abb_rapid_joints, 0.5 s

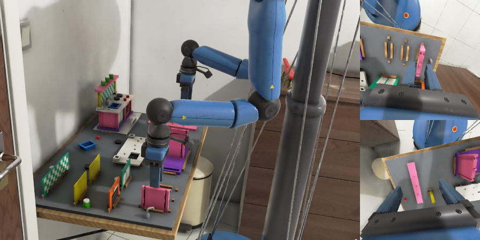R joints 10 -17 119 0 -102 -10, 327 -259 916, 0 0 -100, 0 100 0, 94. L joints 28 -16 112 0 -96 -27, 305 334 879, 0 -1 -100, -1 100 -1, 26. Torso joints 801. Base. Camera 76 1354 1536, 15 -90 -40, -98 -19 7
T_ROB_R: MoveAbsJ [10.0,-16.5,119.0,0.0,-102.5,-10.0], vmax, fine, tool0;
T_ROB_R: g_MoveTo 94.0;
T_ROB_L: MoveAbsJ [28.0,-16.1,112.1,0.3,-96.2,-27.2], vmax, fine, tool0;
T_ROB_L: g_MoveTo 26.1;
Set_torso [801.3];
Set_base [0.0,0.0,0.0];

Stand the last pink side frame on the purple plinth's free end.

T_ROB_L: MoveAbsJ [27.9,-16.2,111.5,0.2,-95.3,-27.1], vmax, fine, tool0;
Set_base [-0.1,0.0,0.0];
